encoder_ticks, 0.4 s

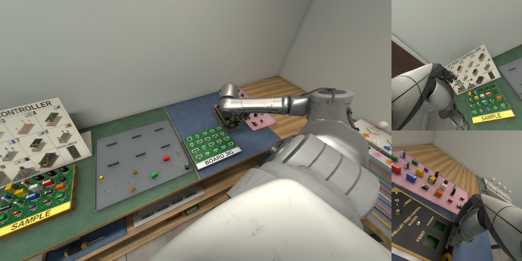R joints 7 79 -29 114 50 -105 148, 419 -618 59, 2 1 -100, -42 -91 -1, 5, tips 17 35 122, 19 64 123, 7 49 68, -11 47 60. L joints 52 73 -16 126 73 -100 54, 580 345 417, 0 0 -100, -100 0 0, 104, tips 9 10 133, 25 -112 135, 6 -113 135, -11 -113 131. Torso joints 821. Base. Head -39 48. Camera 115 -50 638, 51 -42 -75, -63 -77 0
2125,2942,1715,3347,2617,853,3730,5,17,35,122,19,64,123,7,49,68,-11,47,60,2641,2883,1863,3484,2881,914,2660,104,9,10,133,25,-112,135,6,-113,135,-11,-113,131,821,0,0,2048,1601,2598

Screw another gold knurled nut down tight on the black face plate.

2155,2917,1712,3320,2645,801,3771,0,17,42,119,20,58,120,7,48,68,-11,47,60,2640,2883,1863,3484,2880,915,2661,104,9,10,133,25,-112,135,6,-113,135,-11,-113,131,822,0,0,2048,1602,2598
